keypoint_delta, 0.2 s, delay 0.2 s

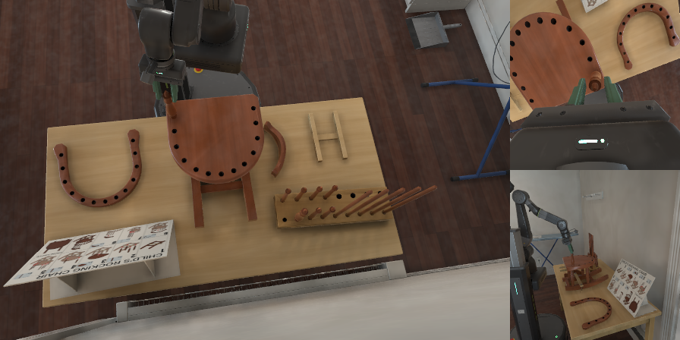R -183 926 516, -3 97 -25, -99 1 16, 34. Base. Camera 1303, 7 95 31, 100 -7 0

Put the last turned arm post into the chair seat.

R509447496504501498496501500
